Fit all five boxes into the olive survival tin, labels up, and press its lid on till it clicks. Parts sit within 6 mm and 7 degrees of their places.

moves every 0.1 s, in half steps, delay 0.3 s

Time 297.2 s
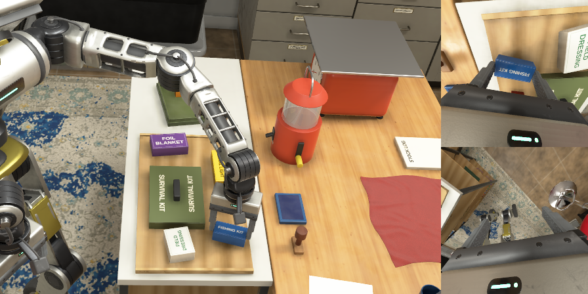C542 R434741418500600500452500412110e367664401 L536779492500600500402500521078e496706549

L482466588500492500500e502466598
L480486602500492500500
L478494604500492502500
L476498604500490502500
L478500604500490500500
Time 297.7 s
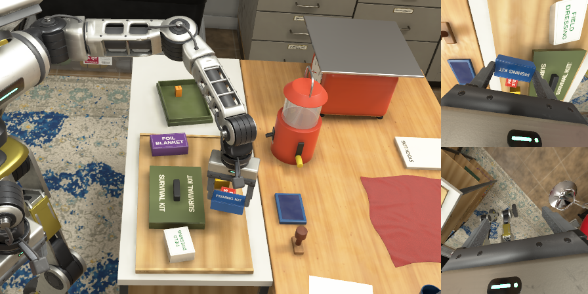C542 R434741418500600500452500412110e367664401 L533765507501600500401501517078e497695565

L478500602500490500500
L478500602502490502500
L478500602502490502500
L478500604500492500500
L478500604500492500500
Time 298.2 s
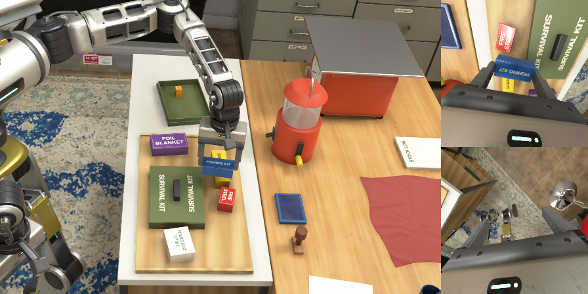C542 R434741418500600500452500412110e367664401 L526765535500600499400500508078e490695593

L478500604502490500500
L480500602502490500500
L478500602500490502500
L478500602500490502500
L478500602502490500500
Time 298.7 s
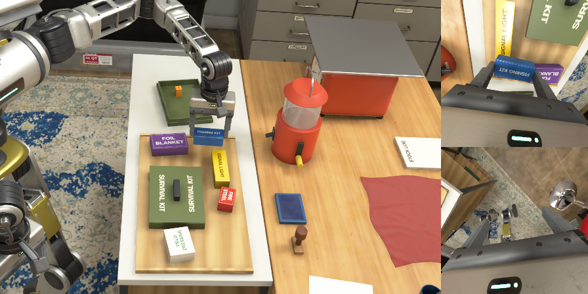C542 R434741418500600500452500412110e367664401 L520765564500600500400500499078e475699616

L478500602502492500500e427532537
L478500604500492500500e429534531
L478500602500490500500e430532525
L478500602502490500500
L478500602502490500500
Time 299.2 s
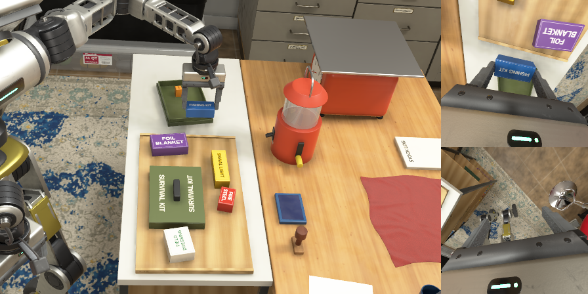C542 R434741418500600500452500412110e367665401 L514765592500600500400500490078e455707630

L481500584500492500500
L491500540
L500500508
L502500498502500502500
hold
